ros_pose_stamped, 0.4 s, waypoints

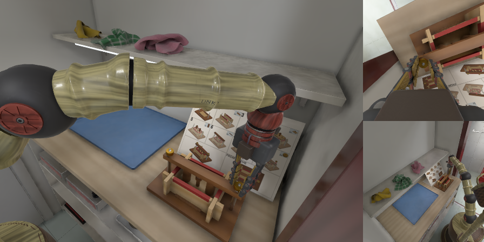R 637 -398 149, 0 0 -100, 15 99 0, 28. Base. Camera 263 -484 554, 64 56 -52, 69 -72 6
pose: {position: {x: 0.6372, y: -0.3980, z: 0.1489}, orientation: {x: -0.076, y: -0.997, z: 0.002, w: 0.002}}
gripper: {position: 0.0278}
base: {forward: 0.0000, left: 0.0000, turn_left: 0.000}

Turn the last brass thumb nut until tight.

pose: {position: {x: 0.6373, y: -0.3972, z: 0.1489}, orientation: {x: -0.168, y: -0.986, z: 0.000, w: 0.003}}
gripper: {position: 0.0000}
base: {forward: 0.0002, left: -0.0001, turn_left: 0.000}
